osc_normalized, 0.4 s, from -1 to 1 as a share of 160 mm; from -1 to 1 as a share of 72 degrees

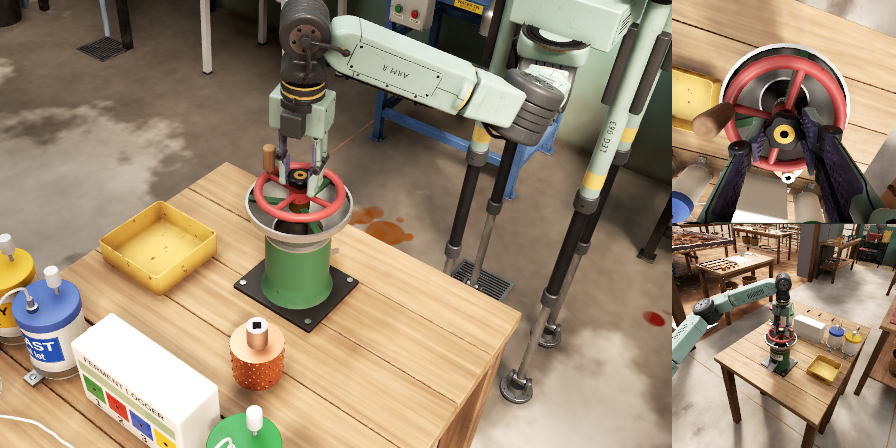R 792 -171 248, 0 0 -100, -29 96 0, 37. Base. Camera 1479 342 902, -63 -41 -66, -58 81 6

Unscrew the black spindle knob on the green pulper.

[0.002, -0.005, 0.001, 0.001, 0.001, 0.665, 0.99, 0.000, 0.000, 0.000]
